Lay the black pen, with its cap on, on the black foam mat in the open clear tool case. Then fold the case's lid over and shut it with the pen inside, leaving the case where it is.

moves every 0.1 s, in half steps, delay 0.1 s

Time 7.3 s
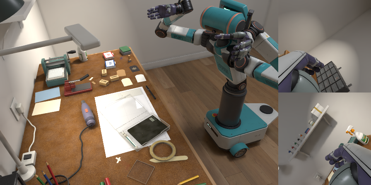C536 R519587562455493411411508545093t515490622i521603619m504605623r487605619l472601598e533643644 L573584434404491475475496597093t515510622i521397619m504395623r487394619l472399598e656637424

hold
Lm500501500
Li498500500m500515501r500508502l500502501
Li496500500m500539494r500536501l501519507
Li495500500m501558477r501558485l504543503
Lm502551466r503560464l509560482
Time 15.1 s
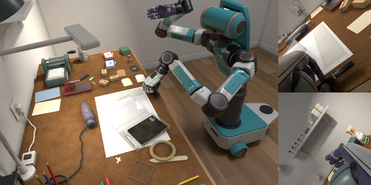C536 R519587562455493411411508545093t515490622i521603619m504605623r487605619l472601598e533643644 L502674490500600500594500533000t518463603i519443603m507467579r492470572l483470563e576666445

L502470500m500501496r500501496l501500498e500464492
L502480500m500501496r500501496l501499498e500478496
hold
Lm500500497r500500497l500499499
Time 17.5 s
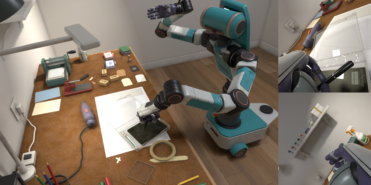C536 R519586562455493411411508545093t515490622i521603619m504605623r487605619l472601598e533643644 L495669420498600500596502471000t518463604i519443603m507468573r492471566l483469558e589653433

R500500502 L498510490
L504498496
R502500500
L502500500
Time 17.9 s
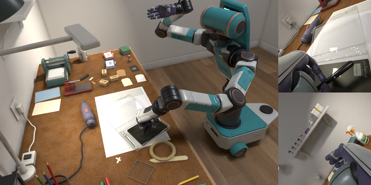C536 R519587562455493411411508545093t515490622i521603619m504605623r487605619l472601598e533643644 L495670418500600500596500471000t518463604i519443603m507468573r492471566l483469558e588653434

L502510502
L506522504
L506524504
L502516502t499498499
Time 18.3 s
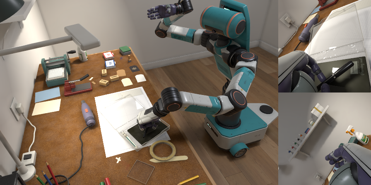C536 R519587562455493411411508545093t515490622i521603619m504605623r487605619l472601598e533643644 L496674419500600500596500471000t518463604i519443603m507468573r492471566l483469558e590656433

L500508500t500499499i500502499r500500499
Lt500501500i500499500r500500501l501500500
Lr499500500l500500499
Lt500501500i500499500r500500499l499500500
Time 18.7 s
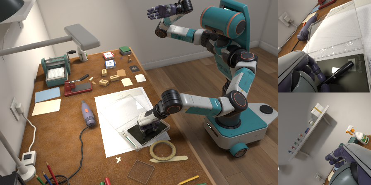C536 R519587562455493411411508545093t515490622i521603619m504605623r487605619l472601598e533643644 L496676419500600500596500471000t518463604i519442604m507468573r492471567l483469558e590656433

Lt500501500i500499500r500500499l500500501
Lt501503500i500498500l500500501
Lt501504501i500496501
Lt500503500i499497501m500500502r500500502l500500502
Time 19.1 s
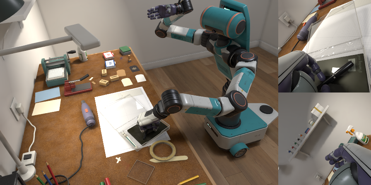C536 R519587562455493411411508545093t515490622i521603619m504605623r487605619l472601598e533643644 L496676419500600500596500471000t518466604i519440604m507468573r492471566l482469558e590656433

Lt499501500m500498508r500499507l500499504
Lm500498509l500500507
Lm500499504r499498506l500499506
Lm500499503l500500505
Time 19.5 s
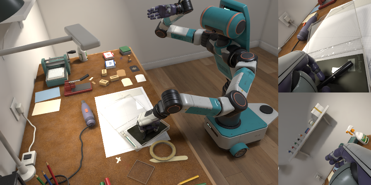C536 R519587562455493411411508545093t515490622i521603619m504605623r487605619l472601598e533643644 L496676419500600500596500471000t518467604i518438605m507466581r492470573l482469565e590656433

Lm500499503
Lr500500501
L502496502i500499500l500500501
L502476502t500503500i499497500m499499502r500500501l500499502
L500450502t500501500i500499500m499499502r500500502l500499502
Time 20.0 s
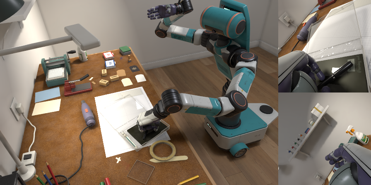C536 R519587561455493411411508545093t515490622i521603619m504605623r487605619l472601598e533643644 L496674419500600500596500471002t518468604i518437605m507465584r491469576l482468567e589656433

L495440512500496504500t500504500i499496500m500499502l500499502
L491446524500488508500t500506501i499494500m500499502e506482494
L486454535497480514500t500509502i499491501r500499501l500500501
L480458549497476518500t499510502i499490500l500500501
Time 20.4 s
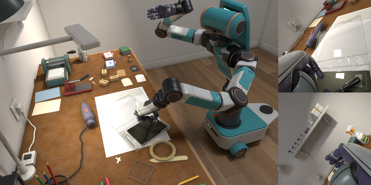C536 R519587561455493411411508545093t515490622i521603619m504605623r487605619l472601598e533643644 L493662424494600499598506480013t518475605i517430605m506464586r491469578l482468569e590652432

L477464559499474522500t498510502i498489502
L477466561499472522500t497511506i498491506l500500501
L477468563499472522500t498511511i498489512
L477472569497472524500t499511513i499489514
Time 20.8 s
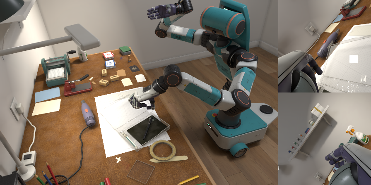C536 R519587562455493411411508545093t515490622i521603619m504605623r487605619l472601598e533643644 L488654437478597494598522500033t515488612i515417612m506464587r491468578l482468570e592654431

L480478577497472524500t499509509i500491510
L484482585499474524500t502507505i501495504
L486488593499476524500t503505502i501496500
L487494598499476524500e463510526
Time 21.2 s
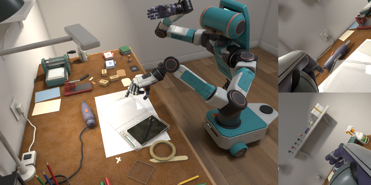C536 R519587562455493411411508545093t515490622i521603619m504605623r487605619l472601598e533643644 L483650456462592486590540519048t516498622i515407622m506464587r491468578l481468570e587657434

L486504593497476522500e456512532
L482512583497478522500t498501500e452518538
L477530567499482520500e456526538
L474540551499484516500
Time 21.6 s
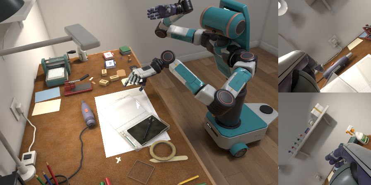C536 R519587562455493411411508545093t515490622i521603619m504605623r487605619l472601598e533643644 L478653474451584478577554533051t516500622i515405621m506464587r491468578l481468570e578661442

L481530527500490510500
L494510510
L500500500
L500500500
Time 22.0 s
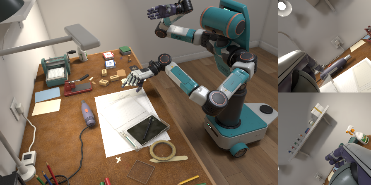C536 R519587562455493411411508545093t515490622i521603619m504605623r487605619l472601598e533643644 L476657477448582475573558536051t515500622i515405621m506464587r491468578l481468570e575664445

L500502500
L490516492
L477534481
L473538479
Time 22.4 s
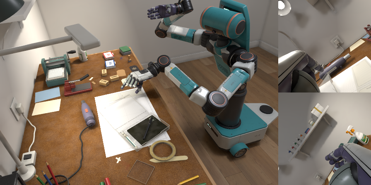C536 R519587562455493411411508545093t515490622i521603619m504605623r487605619l472601598e533643644 L473661475448582475574557536051t515500622i515405621m506464587r491468578l481468570e575666445

L475530481
L479516483
L483508485
L488496491500498500500
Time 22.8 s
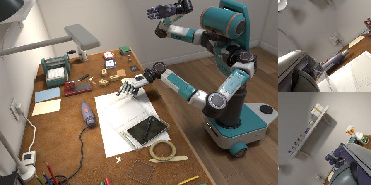C536 R519587562455493411411508545093t515490622i521603619m504605623r487605619l472601598e533643644 L468666472448582475574557536051t515500622i515405621m506464587r491468578l481468570e575668446

L494484498
L502468498500496500500e494476502
L508456490500492498500
L513448485500490496500
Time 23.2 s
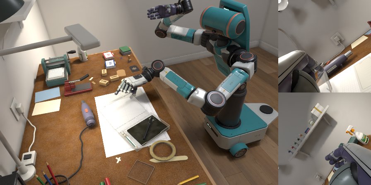C536 R519587562455493411411508545093t515490622i521603619m504605623r487605619l472601598e533643644 L468660470450582474573557539051t515500622i515405621m506464587r491468578l481468570e574664447

L515446479502490496500
R500498500 L521440469502488496500
L530438461502486496500
L534442456502484496500
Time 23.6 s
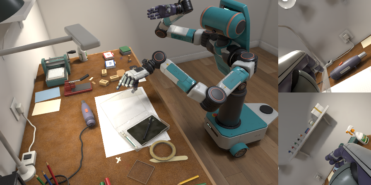C536 R519587562455493411411508545093t515490622i521603619m504605623r487605619l472601598e533643644 L473647463455584471570554546051t515500622i515405621m506464587r491468578l481468570e573657446

L538448448502484496500e515466483
L545454442504484496500e521468477
L547464440504484496500e523478477
L545476436502484496500e527486477
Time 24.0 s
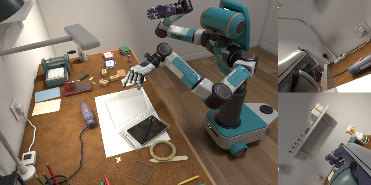C536 R519587562455493411411508545093t515490622i521603619m504605623r487605619l472601598e533643644 L482638451461586468566550556051t515500622i515405621m506464587r491468578l481468570e577651441

L543486430502484496500e531492475
L536494422502486496500e531496475
L524504415502486496500e531500477
L520510415502486498500e529502479
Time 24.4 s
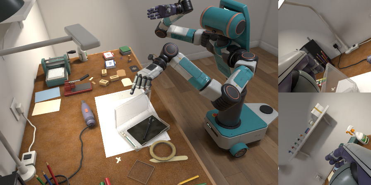C536 R519587562455493411411508545093t515490622i521603619m504605623r487605619l472601598e533643644 L490637433468588465560548564051t515500622i515405621m506464587r491468578l481468570e584650436

L520516415502486498500
L518528415502486498500
L516536419502486498500
L513544427502488500500
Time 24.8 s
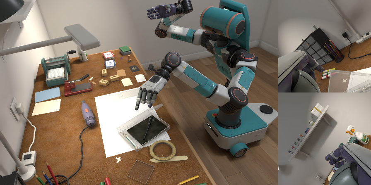C536 R519587562455493411411508545093t515490622i521603619m504605623r487605619l472601598e533643643 L494642414473589464554545571051t515500622i515405621m506464587r491468578l481468570e590653432

L509552432500488500500
L509556444500488498500e520514491
L508558454502490498500
L507546472
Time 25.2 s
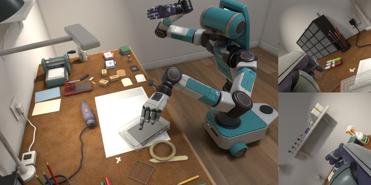C536 R519586562455493411411508545093t515490622i521603619m504605623r487605619l472601598e533643644 L496655401477590463548544576051t515500622i515405621m506464587r491468578l481468570e595657430

L502532490500498500500
L502520500
L500516502
L500516500
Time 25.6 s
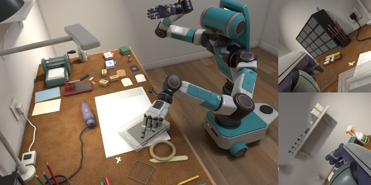C536 R519586562455493411411508545093t515490622i521603619m504605623r487605619l472601598e533643644 L496660400477590463547544577049t515499622i515405621m506464587r491468578l481468570e596659430

hold
L500504500
L500500500t500503500
Lt500504500
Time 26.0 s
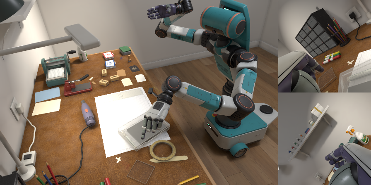C536 R519587562455493411411508545093t515490622i521603619m504605623r487605619l472601598e533643644 L496661400477590463547543577048t515498622i515405621m506464587r491468578l481468570e596659430

L500500500t499504500
Lt499504500
hold
hold
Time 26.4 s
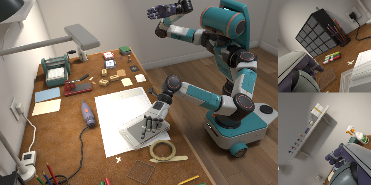C536 R519587562455493411411508545093t515490622i521603619m504605623r487605619l472601598e533643644 L496660400477590463547544577050t515500622i515405621m506464587r491468578l481468570e596659430

Lt499503500
L502486502t499507499i500496499
L504456502500500502500t499508499
L514434511502502504500t500503500
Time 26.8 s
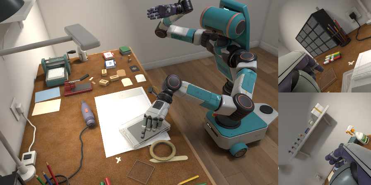C536 R519587561455493411411508545093t515490622i521603619m504605623r487605619l472601598e533643644 L497656400477590463547544577058t514505622i515403620m506464587r491468578l481468570e595658430

L529434521504502504500t501501500i500497499
L543442530508502506500t501501500i500497499
L552446538510502508500t500502500i500497499e535482484
L558450541510502508500t500502500i500498499
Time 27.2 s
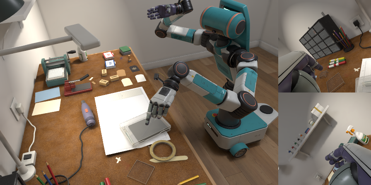C536 R519587562455493411411508545093t515490622i521603619m504605623r487605619l472601598e533643644 L505643407472590468546542578061t515507622i515399619m506464587r491468579l481468570e600654427

L560452543512504509500t500503500i500497499
L546462534510504506500
L521480515
L504496504502500500500
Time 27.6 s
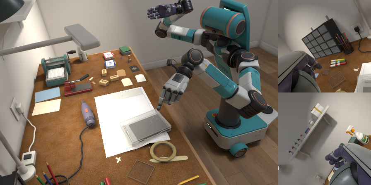C536 R519586562455493411411508545093t515490622i521603619m504605623r487605619l472601598e533643644 L514636414467590474546540579065t515510622i515396618m506464587r491468579l481468570e605652425

L500500500
hold
hold
hold
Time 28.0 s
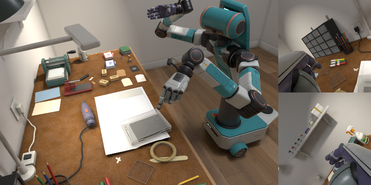C536 R519587562455493411411508545093t515490622i521603619m504605623r487605619l472601598e533643644 L514636414467591474546540580065t515510622i515396618m506464587r491468579l481468570e605652425

hold
hold
hold
hold
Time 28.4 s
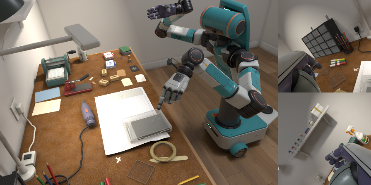C536 R519587562455493411411508545093t515490622i521603619m504605623r487605619l472601598e533643644 L514636414467591474546540580065t515510622i515396618m506464587r491468579l481468570e605652425

hold
hold
hold
hold
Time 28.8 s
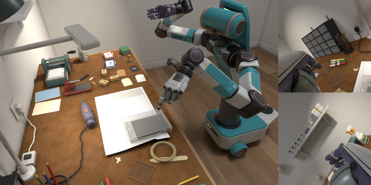C536 R519587562455493411411508545093t515490622i521603619m504605623r487605619l472601598e533643644 L514636414467591474546540580065t515510622i515396618m506464587r491468579l481468570e605652425

hold
hold
hold
hold
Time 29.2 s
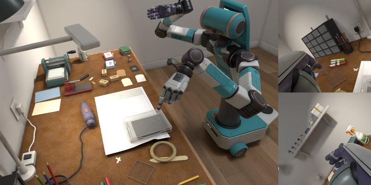C536 R519587562455493411411508545093t515490622i521603619m504605623r487605619l472601598e533643644 L514636414467591474546540580065t515510622i515396618m506464587r491468579l481468570e605652425

hold
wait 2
L481514521498510490500t500499500i500502500
L460528540497522478500t500497500
L450532548495526474500t500496501i500502501r500500499
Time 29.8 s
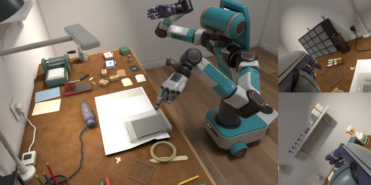C536 R519587562455493411411508545093t515490622i521603619m504605623r487605619l472601598e533643644 L510639418472593476555536575063t515509622i515398619m506464587r491468579l481468570e601652427

L452532546495526476500t500493501i500506502m500500499r500501498l501500500
L454532548495526476500t500495501i500505502r500501499
L454532548495526476500t500500499i500499500m500500501
L454530548495526476500t500500499i500499500m500500501l500500501e459492524
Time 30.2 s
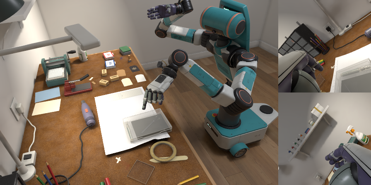C536 R519587562455493411411508545093t515490622i521603619m504605623r487605619l472601598e533643644 L500647429486596476575526561056t515503623i515402620m506464586r491469578l482468570e591652432

L454532548495526476500t500499500i500502501
L454532546495526476500t500493501i500508502m500501497r500501497l501500498
L454534546495526476500t500497500i500502500m501500500r500499500l500499501
L456534544495526476500t500501500i500501500m500500501r500499500
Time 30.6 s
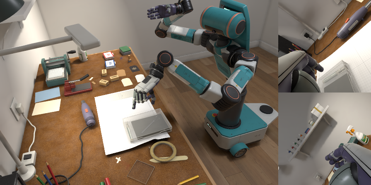C536 R519587562455493411411508545093t515490622i521603619m504605623r487605619l472601598e533643644 L490655439500596474589512543050t515500623i515406621m506464585r492469577l482468569e580650439

L460536540497522480500t500500499
L471542527497516486500
L483548513498512490500
L496554502l501500500
